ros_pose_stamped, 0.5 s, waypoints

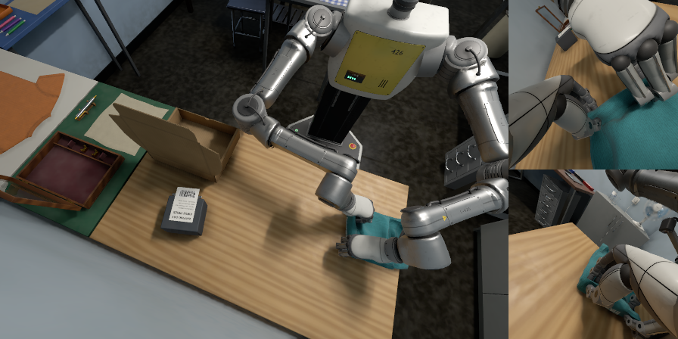R 593 75 31, -1 9 -100, -16 98 9, 8, tips 18 44 130, 24 66 134, 7 70 134, -11 71 131. L 708 96 23, -1 5 -100, -16 99 5, 12, tips 17 -39 131, 24 -65 133, 6 -71 134, -12 -70 131. Base. Camera 902 -184 812, -41 -13 -90, -33 95 1
right_pose: {position: {x: 0.5932, y: 0.0750, z: 0.0312}, orientation: {x: 0.080, y: -0.996, z: -0.044, w: 0.003}}
right_gripper: {position: 0.0083}
right_thumb: {thumb_x: 0.0177, thumb_y: 0.0435, thumb_z: 0.1303}
right_index: {index_x: 0.0240, index_y: 0.0659, index_z: 0.1336}
right_middle: {middle_x: 0.0066, middle_y: 0.0701, middle_z: 0.1339}
right_ring: {ring_x: -0.0114, ring_y: 0.0707, ring_z: 0.1314}
left_pose: {position: {x: 0.7077, y: 0.0957, z: 0.0230}, orientation: {x: 0.081, y: -0.996, z: -0.026, w: 0.001}}
left_gripper: {position: 0.0124}
left_thumb: {thumb_x: 0.0169, thumb_y: -0.0393, thumb_z: 0.1314}
left_index: {index_x: 0.0236, index_y: -0.0648, index_z: 0.1335}
left_middle: {middle_x: 0.0065, middle_y: -0.0709, middle_z: 0.1339}
left_ring: {ring_x: -0.0115, ring_y: -0.0702, ring_z: 0.1314}
base: {forward: 0.0000, left: 0.0000, turn_left: 0.000}

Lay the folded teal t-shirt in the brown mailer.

right_pose: {position: {x: 0.5924, y: 0.0801, z: 0.0268}, orientation: {x: 0.080, y: -0.996, z: -0.045, w: 0.003}}
right_gripper: {position: 0.0000}
right_thumb: {thumb_x: 0.0214, thumb_y: 0.0748, thumb_z: 0.1145}
right_index: {index_x: 0.0220, index_y: 0.0447, index_z: 0.1255}
right_middle: {middle_x: 0.0061, middle_y: 0.0552, middle_z: 0.1300}
right_ring: {ring_x: -0.0114, ring_y: 0.0644, ring_z: 0.1314}
left_pose: {position: {x: 0.7070, y: 0.1004, z: 0.0191}, orientation: {x: 0.081, y: -0.996, z: -0.024, w: 0.002}}
left_gripper: {position: 0.0000}
left_thumb: {thumb_x: 0.0210, thumb_y: -0.0752, thumb_z: 0.1141}
left_index: {index_x: 0.0220, index_y: -0.0420, index_z: 0.1249}
left_middle: {middle_x: 0.0059, middle_y: -0.0560, middle_z: 0.1297}
left_ring: {ring_x: -0.0115, ring_y: -0.0624, ring_z: 0.1314}
base: {forward: -0.0001, left: 0.0000, turn_left: 0.000}
